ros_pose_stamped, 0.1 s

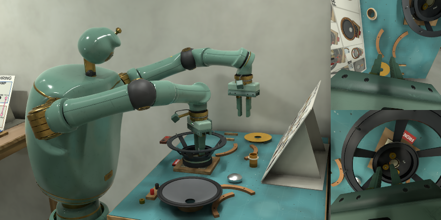R 498 100 71, 0 0 -100, -67 74 0, 23. L 622 284 165, 0 0 -100, -98 18 0, 22. Base. Camera 939 -1210 616, -38 88 -27, 92 38 -7
right_pose: {position: {x: 0.4979, y: 0.0996, z: 0.0713}, orientation: {x: 0.362, y: -0.932, z: 0.001, w: 0.002}}
right_gripper: {position: 0.0234}
left_pose: {position: {x: 0.6218, y: 0.2835, z: 0.1647}, orientation: {x: 0.639, y: -0.769, z: 0.000, w: 0.002}}
left_gripper: {position: 0.0224}
base: {forward: 0.0000, left: 0.0000, turn_left: 0.000}

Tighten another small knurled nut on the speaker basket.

right_pose: {position: {x: 0.4972, y: 0.0987, z: 0.0716}, orientation: {x: 0.577, y: -0.817, z: -0.002, w: 0.000}}
left_pose: {position: {x: 0.6217, y: 0.2835, z: 0.1648}, orientation: {x: 0.639, y: -0.769, z: 0.000, w: 0.002}}
